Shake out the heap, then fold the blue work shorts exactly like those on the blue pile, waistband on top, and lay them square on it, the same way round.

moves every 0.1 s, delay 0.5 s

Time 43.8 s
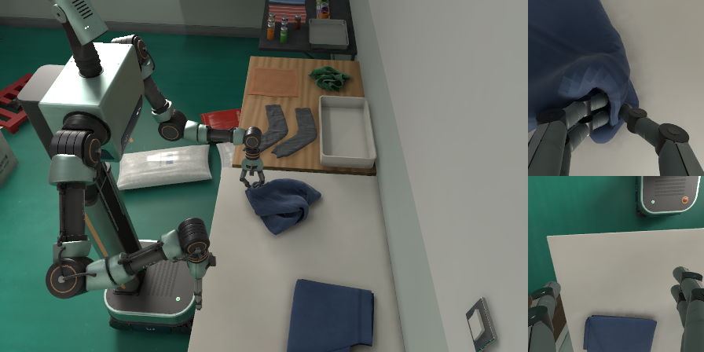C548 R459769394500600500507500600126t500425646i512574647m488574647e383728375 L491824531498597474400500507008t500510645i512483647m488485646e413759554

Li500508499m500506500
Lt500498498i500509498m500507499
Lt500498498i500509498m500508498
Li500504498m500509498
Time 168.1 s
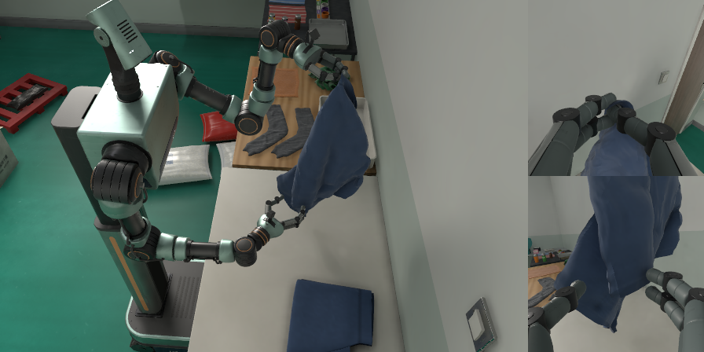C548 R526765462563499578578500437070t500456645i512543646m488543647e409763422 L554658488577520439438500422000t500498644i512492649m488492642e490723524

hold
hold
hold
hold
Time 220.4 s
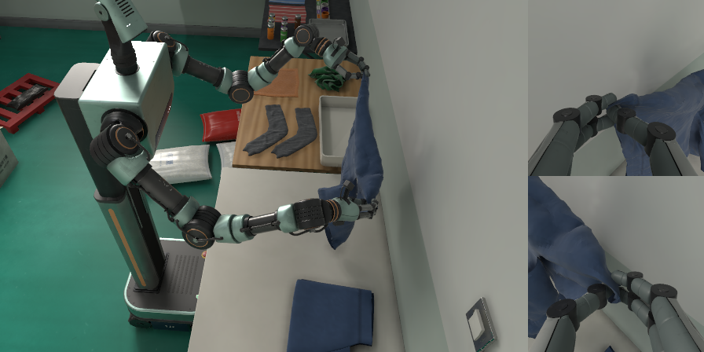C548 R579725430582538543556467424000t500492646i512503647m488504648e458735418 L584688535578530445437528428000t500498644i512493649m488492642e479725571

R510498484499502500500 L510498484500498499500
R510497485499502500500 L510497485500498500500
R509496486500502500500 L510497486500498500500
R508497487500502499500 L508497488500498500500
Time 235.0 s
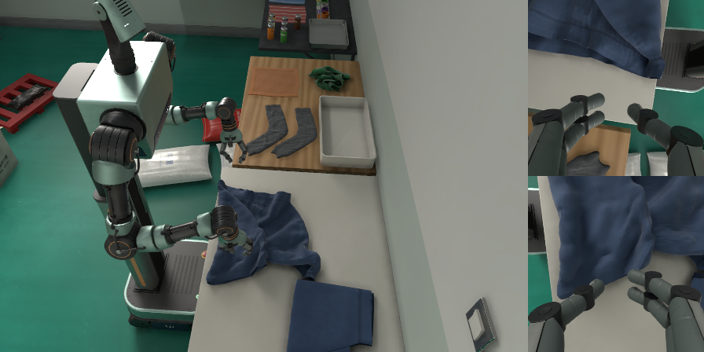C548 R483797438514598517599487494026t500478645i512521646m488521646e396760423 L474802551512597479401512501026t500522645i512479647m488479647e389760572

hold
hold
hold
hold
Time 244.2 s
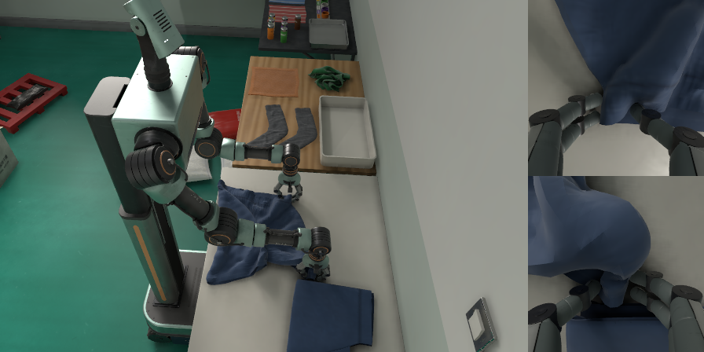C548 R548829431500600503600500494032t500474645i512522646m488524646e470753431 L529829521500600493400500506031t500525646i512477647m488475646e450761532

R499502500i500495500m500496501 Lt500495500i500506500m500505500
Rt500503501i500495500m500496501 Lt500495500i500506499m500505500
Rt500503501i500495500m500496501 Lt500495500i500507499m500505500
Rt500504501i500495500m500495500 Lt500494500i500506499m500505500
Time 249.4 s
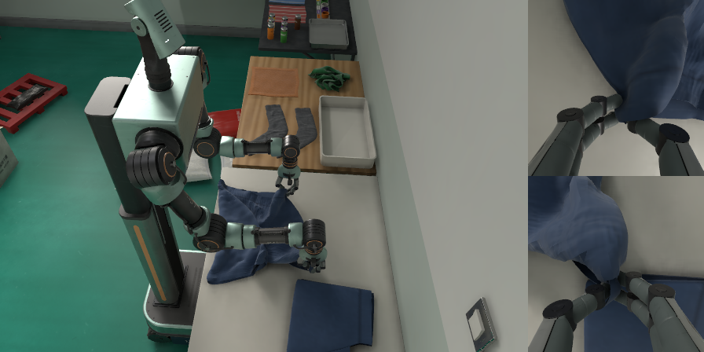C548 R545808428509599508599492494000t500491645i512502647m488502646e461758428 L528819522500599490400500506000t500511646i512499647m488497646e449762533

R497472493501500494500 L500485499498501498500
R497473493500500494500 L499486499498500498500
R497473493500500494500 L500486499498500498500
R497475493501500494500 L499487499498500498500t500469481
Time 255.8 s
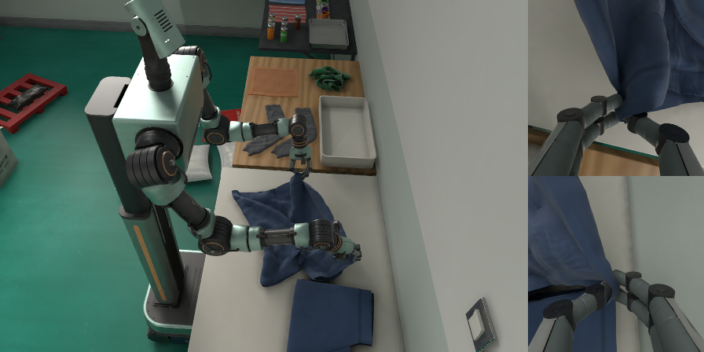C548 R578793429557581517582444490000t500491645i512502647m488502646e466755424 L544808534513597481401512494000t500511646i512499647m488497646e456761551

R508515506499500498500 L505507507501499500500
R508514506499500497500 L505507507501499500500
R507514506500500497500 L504507506
R507512506500500497500 L504507505
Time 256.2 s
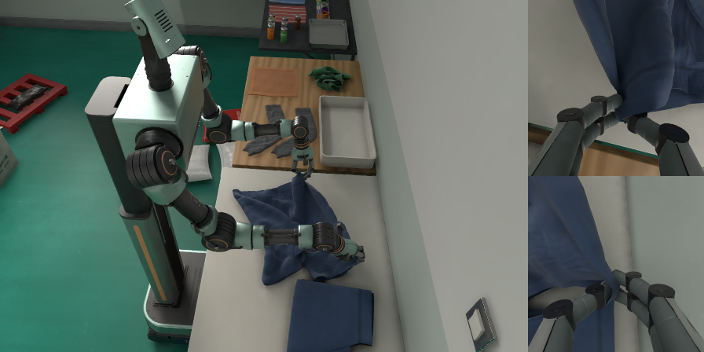C548 R583800432560578516580441489000t500491645i512502647m488502646e468754427 L546812537514597482401513493000t500511646i512499647m488497646e458761552

R506512505500500497500 L504507505
R505513505500500497500 L503507505
R506512505500500497500 L503507505
R506511505500500498500 L503507505
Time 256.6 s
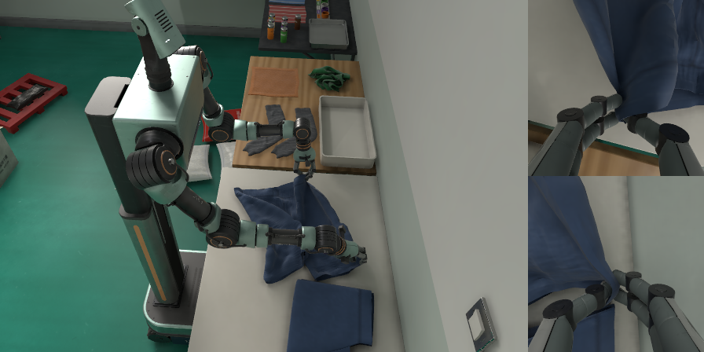C548 R587807435563576516578438490000t500491645i512502647m488502646e471753428 L549816540514598483401512492000t500511646i512499647m488497646e460760553

R505511504500500498500 L503507505
R505510504500500497500 L503507505
R504511504500500497500 L503506505
R503510504 L503505505
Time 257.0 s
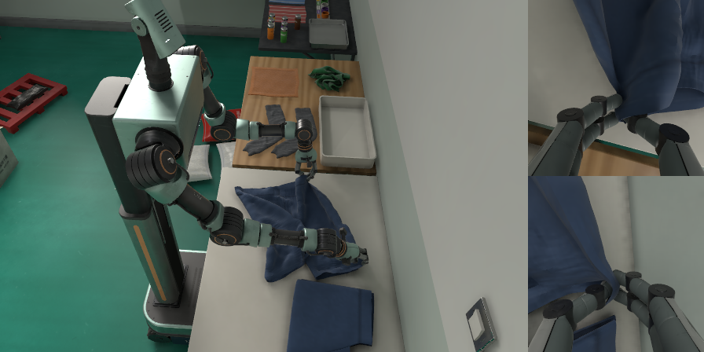C548 R591813438566574516575435490000t500491645i512502647m488502646e474751429 L550819542514598483401513492000t500511646i512499647m488497646e462759554

R501505502500500499500 L501503503
hold
hold
hold
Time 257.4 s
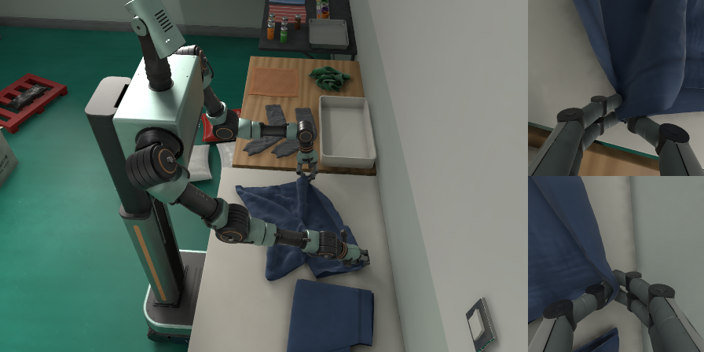C548 R594818440568571516573432490000t500491645i512502647m488502646e478748430 L552823544514598483401513492000t500511646i512499647m488497646e464758555

R498499500
hold
hold
hold
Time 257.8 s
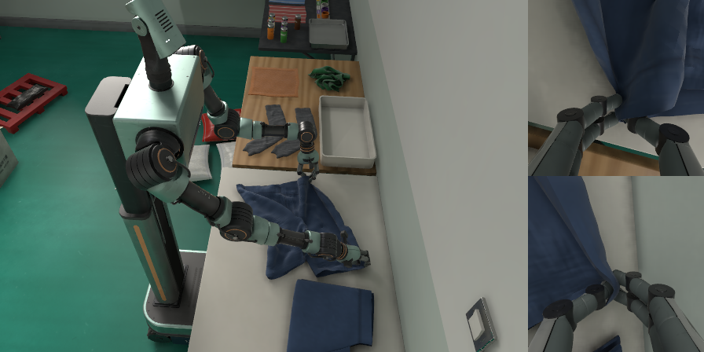C548 R595820441569570516572431490000t500491645i512502647m488502646e481745430 L553824545514598483401513492000t500511646i512499647m488497646e466758556

L499499500
hold
hold
hold
hold
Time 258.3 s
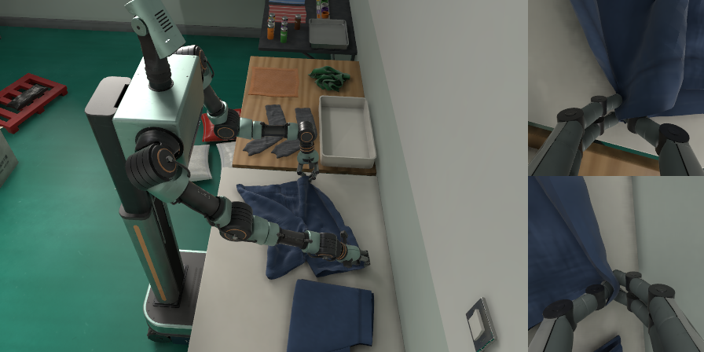C548 R594821441569570516572431490000t500491644i512502647m488502646e481745430 L553824545514598483401513492000t500511646i512499647m488497646e465758556

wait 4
R499495498499500500500 L503492501501499498500
R500492497498499499500 L507486501502498496500
R500491497497499499500 L508484501502497495500
R499493497497499499500 L509485501502497495500
R500493498497499499500 L511487501502497494500
R500495497497499499500 L512489501502497493500
R500496497497499498500 L512492501502497493500
R499497496496498498500 L513494501502497494500
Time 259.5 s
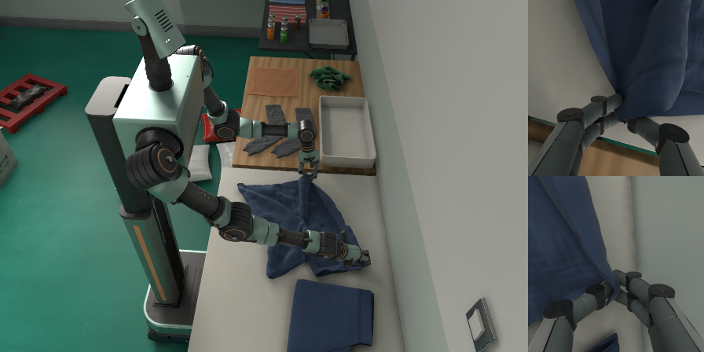C548 R595819440570570515572431492000t500491644i512502647m488502646e481746430 L555822545517597485402515491000t500511646i512499647m488497646e465758556

R499498496 L514497500502498495500
R499501496498499500500 L514501500
R499504496499500500500 L514506500501499498500
R499506496 L513510500
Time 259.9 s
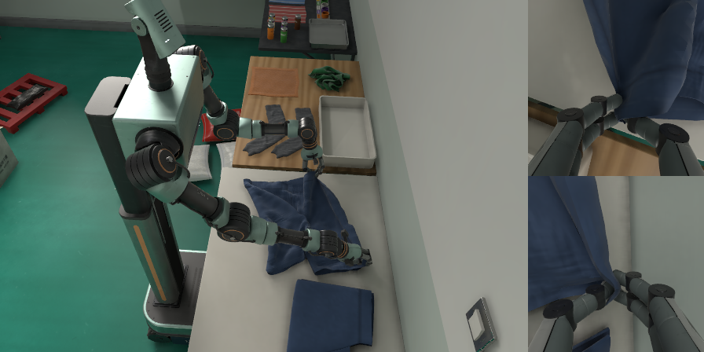C548 R595817439570570513571430496000t500491644i512502647m488502646e479747430 L560817546526596489404524487000t500511646i512499647m488497646e465758555

R498508496 L512513500
R498509497 L511514501
R498510498 L509515501
R498509498 L508515500
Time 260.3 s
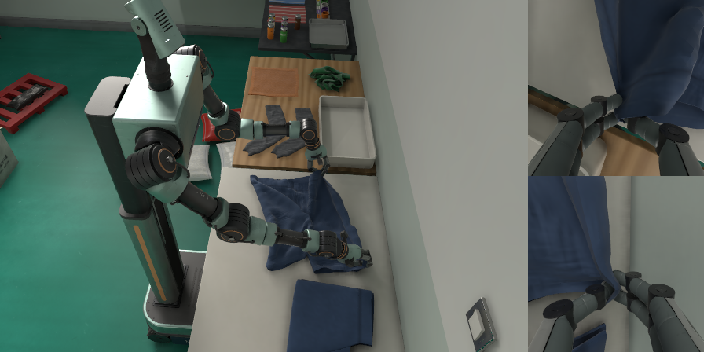C548 R595817438571569512570428500000t500491644i512502647m488502646e479747430 L566816546532594492406531484000t500511646i512499647m488497646e468758553

R497505498 L504509500
L501502500
hold
hold
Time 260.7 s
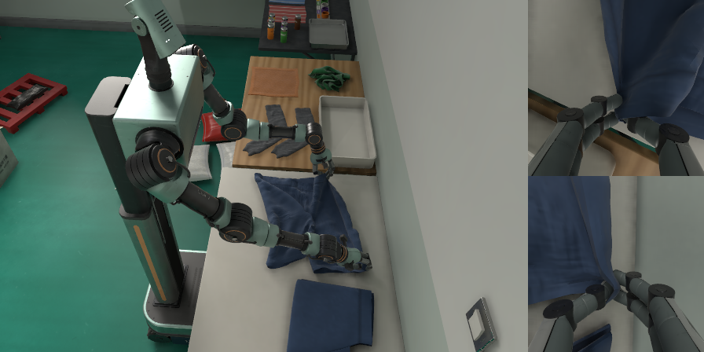C548 R595821436571569511570428500000t500491644i512502647m488502646e481745429 L572822546533594492406531484000t500511646i512499646m488497646e473755552

hold
hold
hold
R498497500
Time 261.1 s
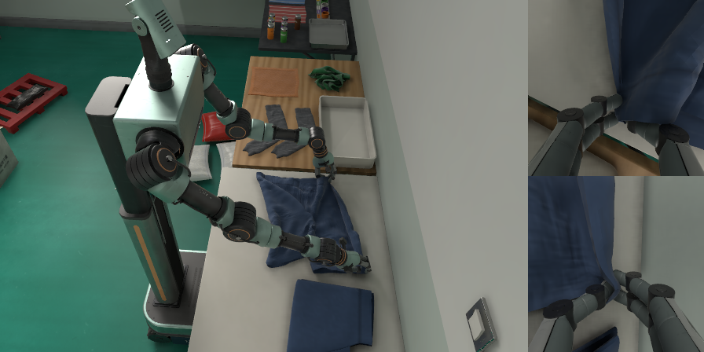C548 R595824435571569511570428500000t500491644i512502647m488502646e484744428 L575826546533594492406532484000t500511646i512499646m488497646e477753551

hold
R498498500
hold
Rt500528483i500475485m500479487 Lt500470481m500522487
Rt500519489i500485490m500488492 Lt500478487i500514491m500513492
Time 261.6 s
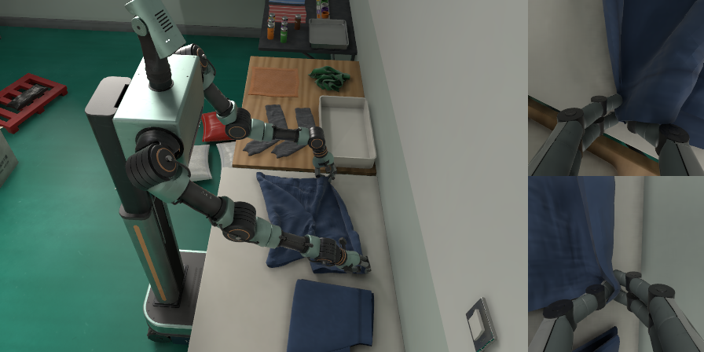C548 R595824435571569511570428500000t500491644i512502647m488502646e484743428 L574826546533594493407532484000t500511646i512499646m488497646e477753551

Rt500501497i500504497m500505498 Lt500496496i500496498m500496498
Rt500488501i500517499m500518501 Lt500509500i500483500m500484501
Rt500485502i500519500m500519501 Lt500512500i500481500m500483501
Rt500485503i500518501m500517502 Lt500513502i500482501m500483502
Rt500494501i500508501m500508501 Lt500506501i500491501m500493501
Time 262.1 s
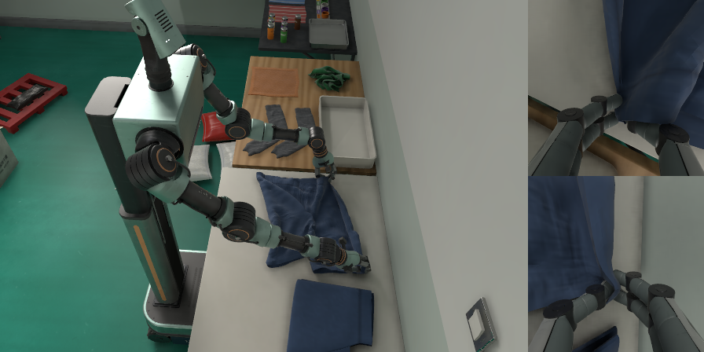C548 R595824436571569511570428500000t500491644i512502647m488502646e483744428 L574826546533594493407532484000t500511645i512499646m488497646e477753551

Ri500502500m500502500 Lt500501500i500498500m500499500
Lt500499500i500501500
Rt500501500i500499500
hold
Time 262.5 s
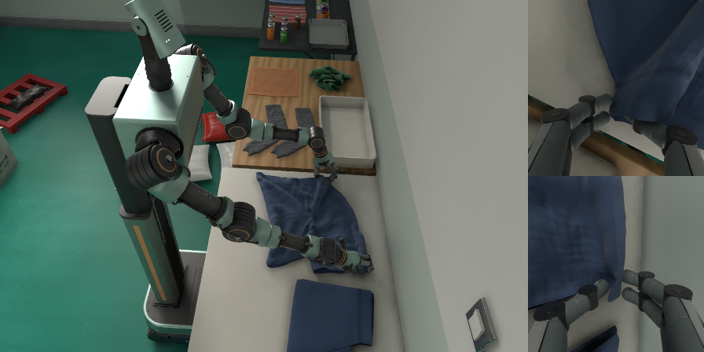C548 R595824435571569511570428500019t500481645i512517646m488517646e483744428 L574826546533594493407532484017t500518645i512485646m488483646e477753551

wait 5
L499499499
hold
hold
hold
R497493499 L500498509
R495488498 L501497518
R493486498 L500496520
R492485498 L499495515
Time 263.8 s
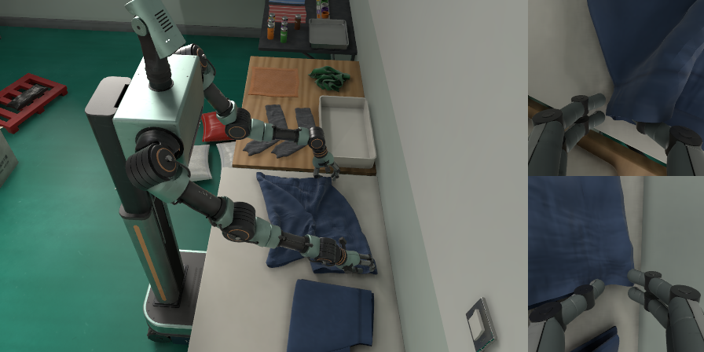C548 R595824436571569511570428500026t500478646i512521647m488522646e483744428 L574826546533594493407532484024t500521645i512480646m488480647e477753551

R491484497 L498493509
R490483497 L497489504
R488481498 L495484501
R486480498 L494480501
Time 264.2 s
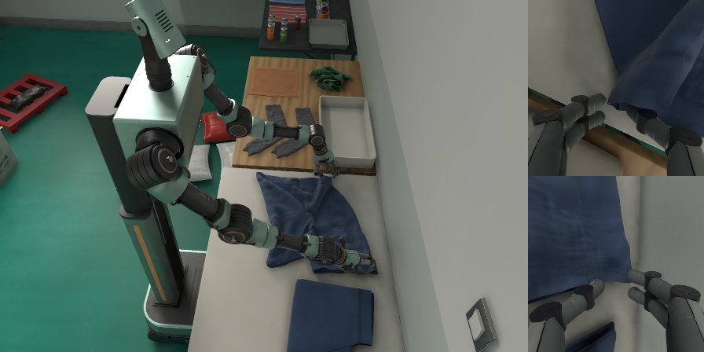C548 R594821435571569512570428500026t500478646i512521647m488522646e480746429 L575826551533594493407532484024t500521645i512480646m488480647e477753553

R484481498500500501500 L493479501
R483483499500500502500 L492479501500501501500
R484485499500501505500 L492482500500503502500
R484487499501501507500 L492484500500504503500
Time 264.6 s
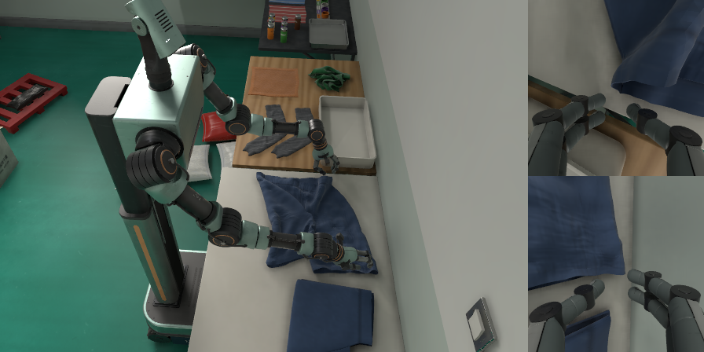C548 R590814434571569511570428500026t500478646i512521647m488522646e473752429 L574822554533594493407532484024t500521645i512480646m488480647e477753556

R484487499501501509500 L491485500500504503500
R484488499500501510500 L490484500500504503500
R485488500500501509500 L489485499501505504500
R485489500501501509500 L489486499501505504500
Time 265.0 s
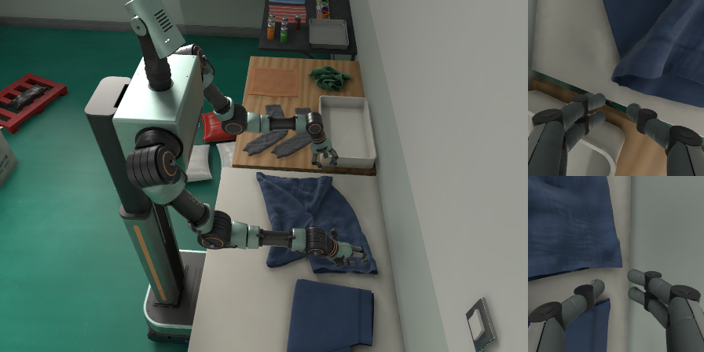C548 R583807433569571511572430500026t500478646i512521647m488521646e464756429 L571814555532594492406531485024t500521645i512480646m488480647e473754558

R485491499501501509500 L489487499500504503500
R486491499500501509500 L488489499500504503500
R486492499500501508500 L488490499500504503500
R487493500501501508500 L488490498500503503500
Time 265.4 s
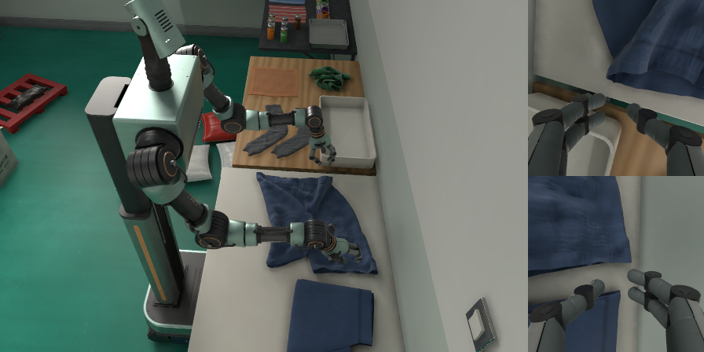C548 R577802433559580511580440499026t500478646i512521647m488521646e462757430 L568807555528596491404527491024t500521645i512480646m488480647e472755560

R487495500501501508500 L488492498501503503500
R488495500500501507500 L488493498501503503500
R489496500500501506500 L489494498500503502500
R489496500500501506500 L489495498500503502500
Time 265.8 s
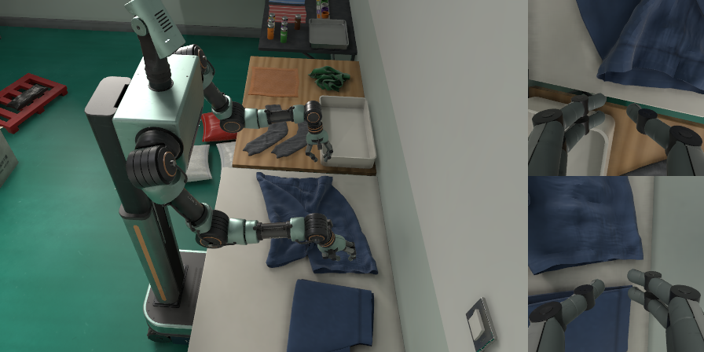C548 R570798433549587510587451497026t500478646i512521647m488521646e463757431 L563803554522597490402522498024t500521645i512480646m488480647e471755562

R489497500501501506500 L489496498500503502500
R491499501501501506500 L490497498500503502500
R494499500 L494498498
L497499499
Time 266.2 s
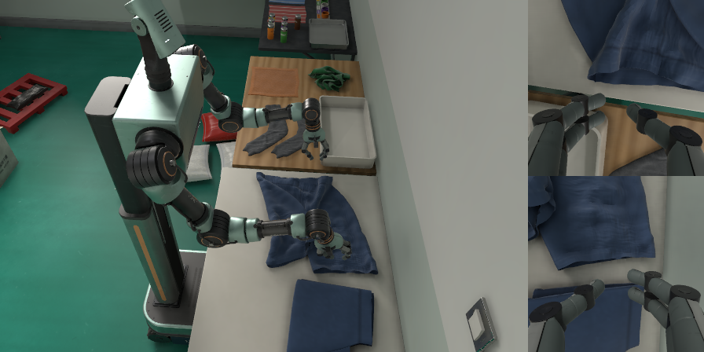C548 R565797433539591510592461495026t500478646i512521647m488521646e463756431 L558800554518598489402518502024t500521645i512480646m488480647e469755562

hold
hold
hold
hold
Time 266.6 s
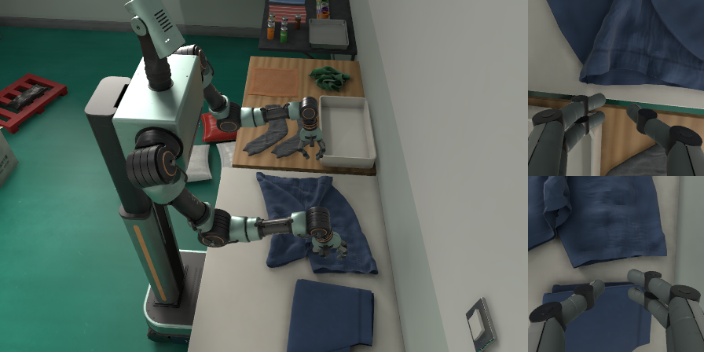C548 R561796433532594510595469494026t500478646i512521647m488521646e464756431 L554799553515598489401515506024t500521645i512480646m488480647e467756563

R500500499
hold
hold
R499499500
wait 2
B496502500
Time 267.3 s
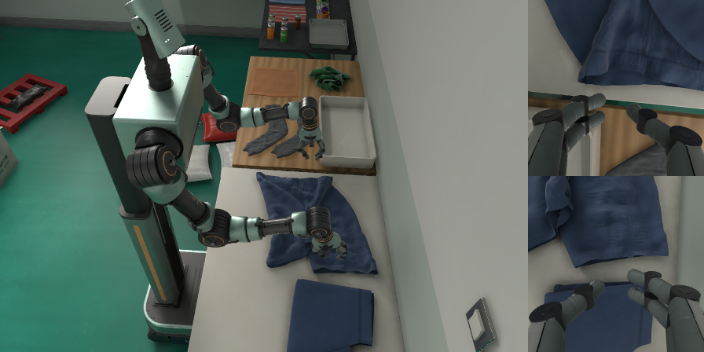C548 R561796433531594510595469494026t500478646i512521647m488521646e464756431 L554799553514598489401515506024t500521645i512480646m488480647e467756563

B486508500
L498498500 B472515500
B459521501
B454524501
B457523501
B466519500
R505503497500500501500 B480511500
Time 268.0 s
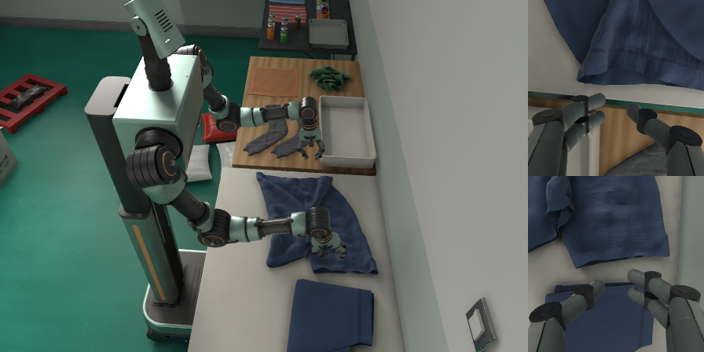C548 R560797434531594511595470493026t500478646i512521647m488521646e462756432 L553799554514598489401515506024t500521645i512480646m488480647e465756565

hold
hold
hold
R499499500
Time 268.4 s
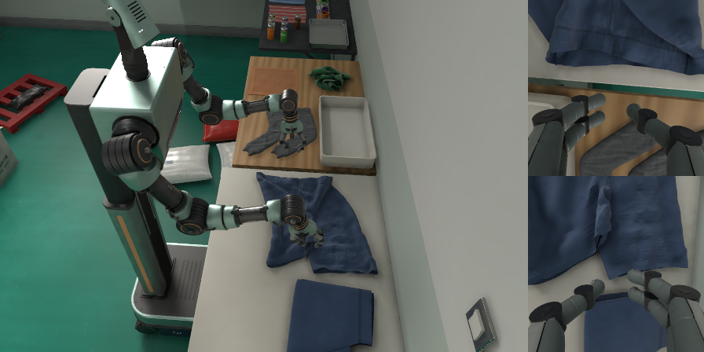C548 R540795446532594510595469494026t500478646i512521647m488521646e445756443 L533798566515598489401516506024t500521645i512480646m488480647e447756576

hold
hold
hold
hold
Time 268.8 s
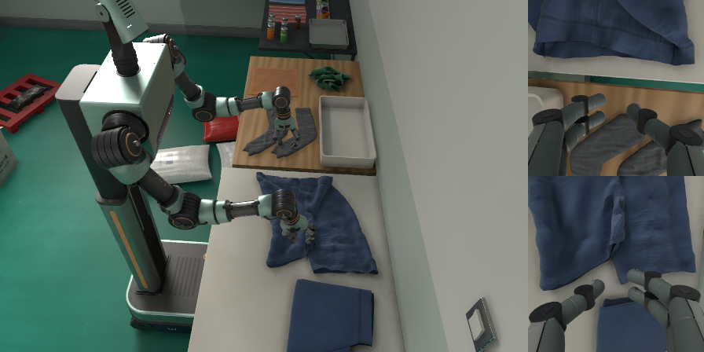C548 R537796449531595510595469494026t500478646i512521647m488521646e441756446 L530799568515598489401515506024t500521645i512480646m488480647e443756578

hold
hold
R492502500500499502500t500492500i500507500m500507500 L492501496500499501500t500508500i500492500m500492500
R486505500499499504500t500489500i500511500m500511500 L484504493501499502500t500512500i500488500m500488500
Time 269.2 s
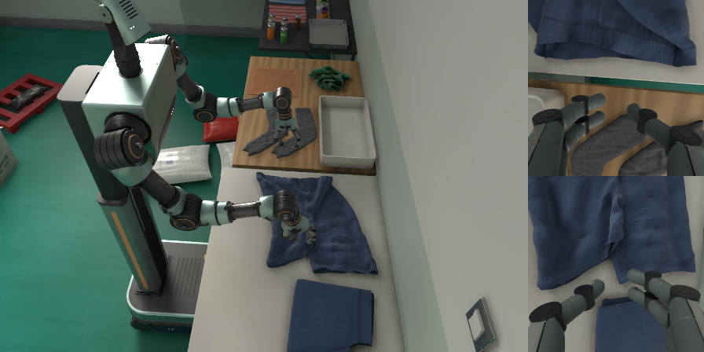C548 R537796449531594510595469494026t500478646i512521647m488521646e441756446 L529798568515598489401515506024t500521645i512480646m488480647e443756578

R483507499499499505500 L480506490501499502500
R482508499499498505500m500506500 L480506489501498502500
R481510499499498506500 L479508488501498503500
R480510499498498507500 L477509488502498504500
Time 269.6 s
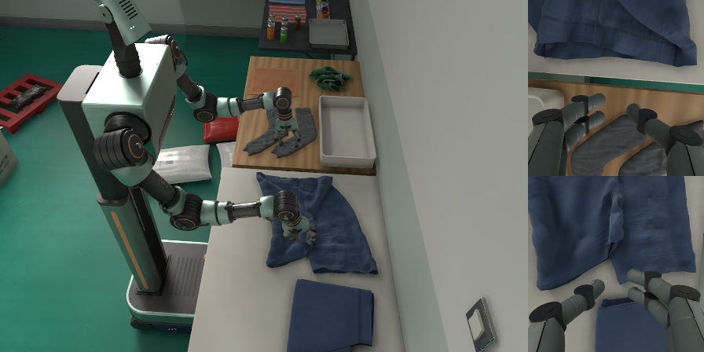C548 R538797448531595510595470494026t500478646i512521647m488521646e441756446 L530799568514598489401515506024t500521645i512480646m488480647e443756578

R479510499498498507500 L475509487501498504500
R477511500499498507500 L474509486501497504500
R478511500499498507500 L474509486501497504500
R479511499498498507500 L475509487502498503500
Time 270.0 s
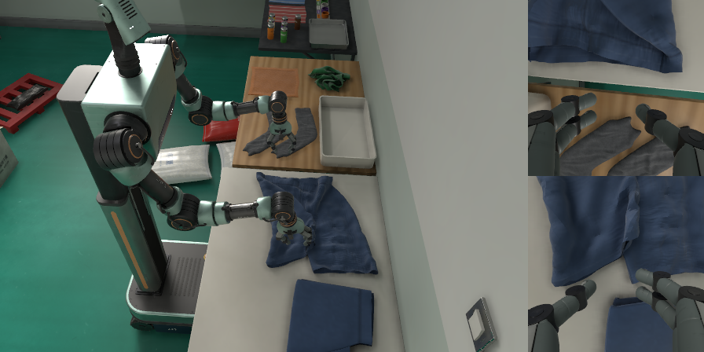C548 R531800448524596510597476496047t500468646i512531647m488531647e438757447 L523801564512599490401512504046t500532645i512469646m488469647e438758575

R481510499498498506500 L478508488502498503500
R482509500499498506500 L480507489501498503500
R484507500499499505500 L482506490501498503500
R486506499499499504500 L485506492
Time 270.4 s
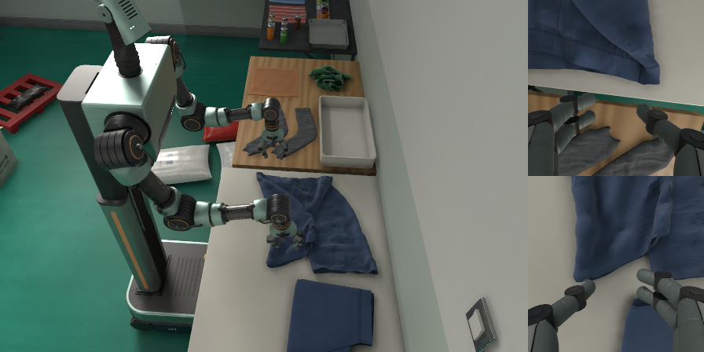C548 R522805448514599508599486500048t500467646i512532647m488532647e435758447 L513806559506599492400507501048t500533645i512468646m488468647e430761569

R491503499 L490504495500499502500
R496501499500500501500 L496500498500500501500
R499500500
hold
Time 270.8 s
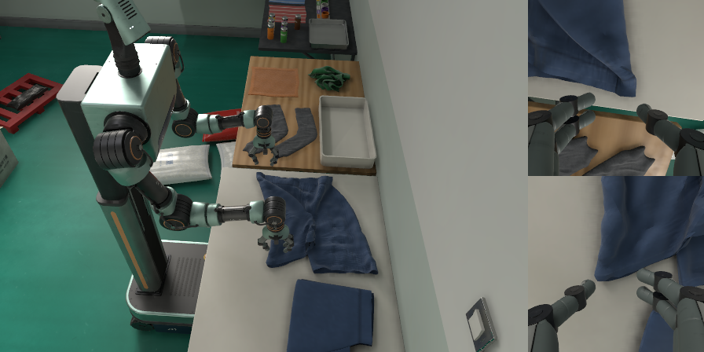C548 R514809448505600506600495503048t500467646i512532647m488532647e432759448 L503809554502600494400502498048t500533645i512468646m488468647e423763562

hold
hold
hold
L499500501
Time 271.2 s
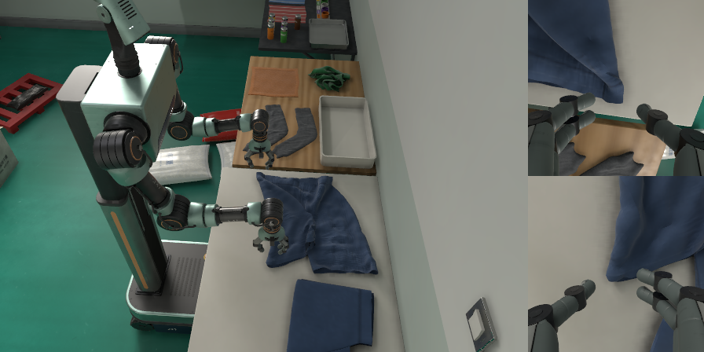C548 R510811447501600505600499504048t500467646i512532647m488532647e430759448 L499811551500600495400499496048t500533645i512468646m488468647e420763559

R499499501 L499500501
hold
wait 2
R498505500 L498505500
R498512500 L498512499
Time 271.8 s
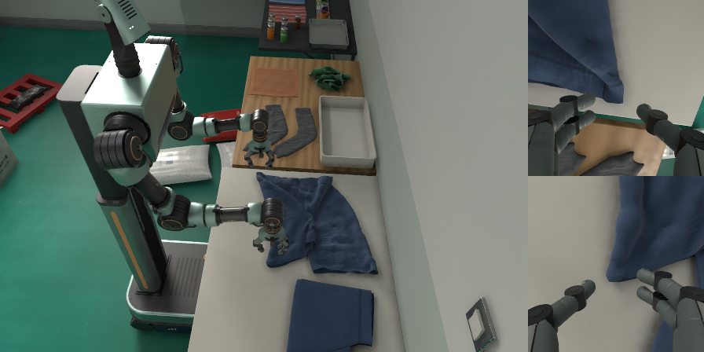C548 R510811447500600505600499504048t500467646i512532647m488532647e430759448 L499811551500600495400499496048t500533645i512468646m488468647e420763559

R498518500 L498518499
R498520500 L498520499
R499521500 L497521500
R499520501 L497520500
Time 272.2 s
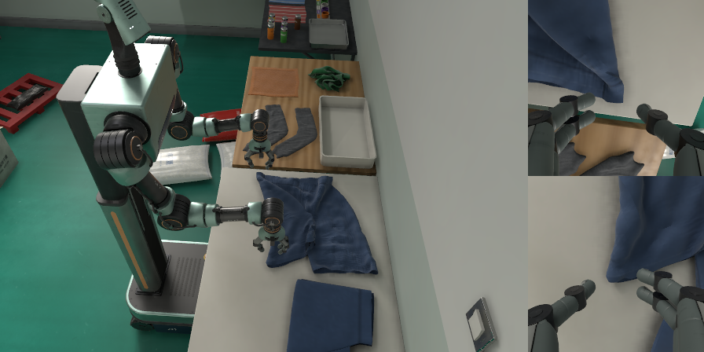C548 R510811448501600505600499504048t500467646i512532647m488532647e430759449 L499812551500600495400499496048t500533645i512468646m488468647e420763559

R499518501 L498518500
R498515501 L499515499
R498508500 L499508499
R499502500
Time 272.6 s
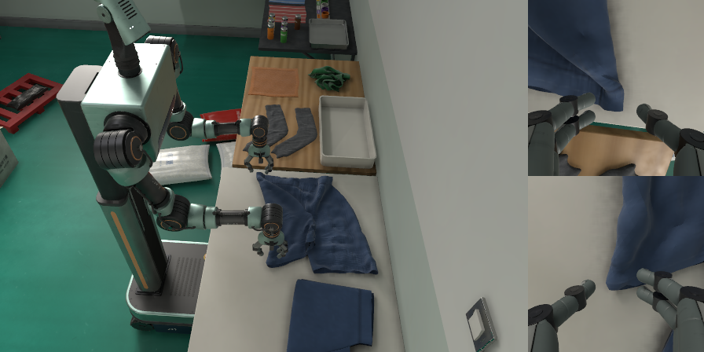C548 R510820448500600505600500504048t500467646i512532647m488532647e430760448 L498820551499600495400499496048t500533645i512468646m488468647e419763559

L499499500
hold
R499499500
R499500500 L499500500
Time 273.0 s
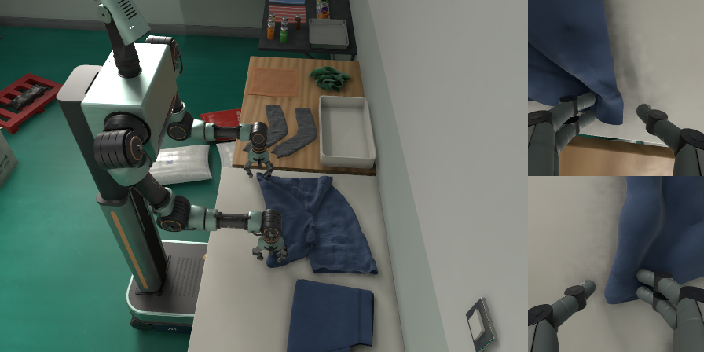C548 R509827448500600505600500504048t500467646i512532647m488532647e430760448 L498827551499600495400499496048t500533645i512468646m488468647e419763559

R499501500 L499501500
R499502500 L499502500
R499502500 L499502500
R499502500 L499502500
L499502500
L499502500
